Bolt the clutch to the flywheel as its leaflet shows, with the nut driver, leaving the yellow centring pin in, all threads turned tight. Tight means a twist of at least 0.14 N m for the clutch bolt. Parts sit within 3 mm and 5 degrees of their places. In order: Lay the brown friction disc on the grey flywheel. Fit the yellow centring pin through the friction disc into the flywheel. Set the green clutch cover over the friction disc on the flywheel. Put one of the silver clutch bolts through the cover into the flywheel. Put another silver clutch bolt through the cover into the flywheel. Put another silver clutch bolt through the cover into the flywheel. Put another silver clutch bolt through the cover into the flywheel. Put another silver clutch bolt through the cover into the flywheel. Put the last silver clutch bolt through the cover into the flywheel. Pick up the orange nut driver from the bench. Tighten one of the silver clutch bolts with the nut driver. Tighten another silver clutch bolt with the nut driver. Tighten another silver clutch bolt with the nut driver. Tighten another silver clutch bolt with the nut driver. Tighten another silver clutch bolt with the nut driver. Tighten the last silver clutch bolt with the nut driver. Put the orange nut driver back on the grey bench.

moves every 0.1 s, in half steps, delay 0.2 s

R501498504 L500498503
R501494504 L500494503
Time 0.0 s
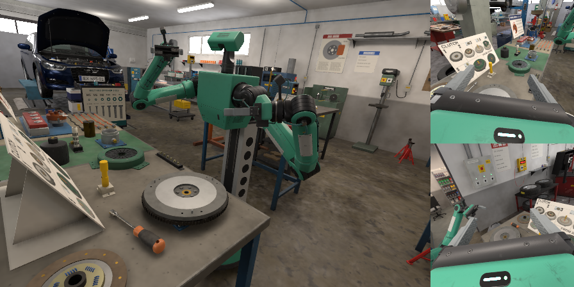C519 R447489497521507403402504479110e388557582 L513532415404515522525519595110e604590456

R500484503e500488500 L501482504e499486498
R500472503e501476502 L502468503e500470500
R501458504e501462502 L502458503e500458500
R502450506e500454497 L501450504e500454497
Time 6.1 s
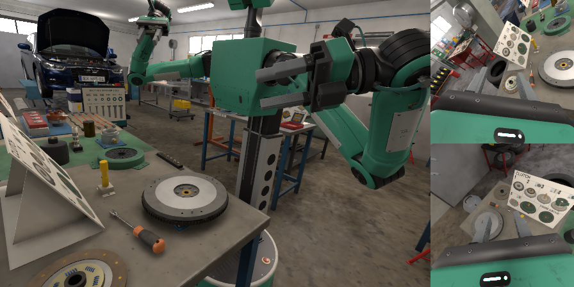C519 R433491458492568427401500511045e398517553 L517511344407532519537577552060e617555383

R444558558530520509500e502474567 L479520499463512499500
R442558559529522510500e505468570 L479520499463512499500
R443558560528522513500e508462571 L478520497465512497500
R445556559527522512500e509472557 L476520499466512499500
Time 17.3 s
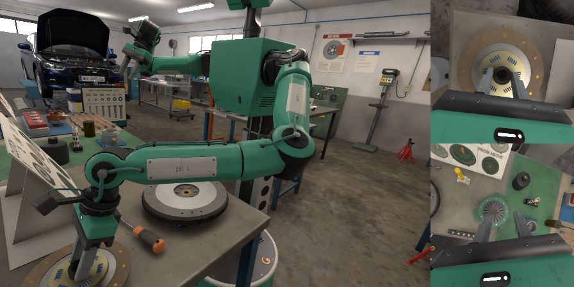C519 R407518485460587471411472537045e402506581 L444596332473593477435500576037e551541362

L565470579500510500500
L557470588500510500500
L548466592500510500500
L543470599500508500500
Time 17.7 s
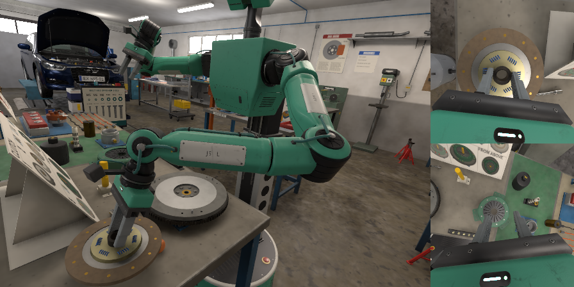C519 R407518485460587471412472537045e402506581 L458591348472594479440500580037e567540359

L540476598501508502500
L540482601501510502500
L543486599500510500500
L544488600498510501500
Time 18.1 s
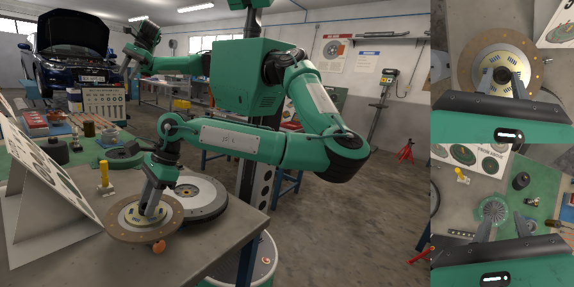C519 R407519485460587471411472537045e402506581 L467587369470594481446500584037e574540359

L546490599500510500500
L546492599500510500500
L546494596500508500500
L541496587501508502500
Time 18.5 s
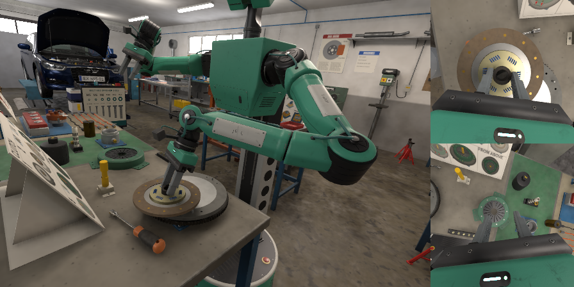C519 R407518485460587471411472537045e402506581 L476586390469594483452500588037e577542360

L532494569501506502500
L523494548500504500500
L512494528
L507496512500502500500
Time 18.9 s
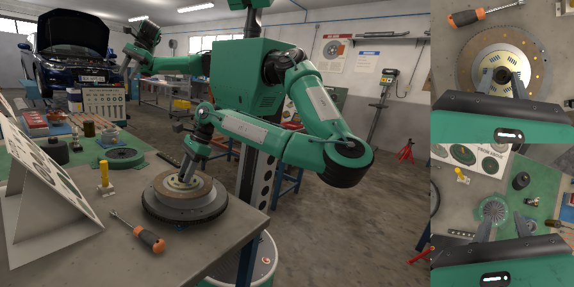C519 R407518485460587471412472537045e402506581 L483586404468593484455500589037e577546362

L504494505
hold
hold
L502504506
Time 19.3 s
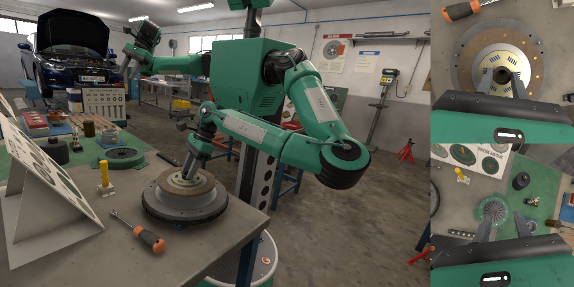C519 R407519485460587471411472537045e402506581 L484586406468594484456500590037e577546362

L503516508
L502522506
L501522504
L502518503
